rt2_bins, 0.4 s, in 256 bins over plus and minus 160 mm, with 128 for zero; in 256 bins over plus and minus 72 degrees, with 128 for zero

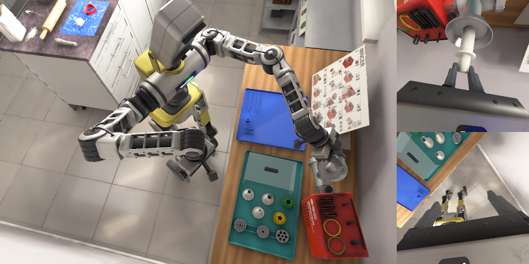R 405 -229 1259, 0 0 -100, 0 -100 0, 110. L 738 136 1169, 74 20 -64, -27 96 -1, 24. Base. Camera 627 -367 2076, -35 25 -90, 73 68 -9

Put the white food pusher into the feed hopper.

0 128 128 128 128 128 128 0 128 128 125 128 128 128 255 128 128 128
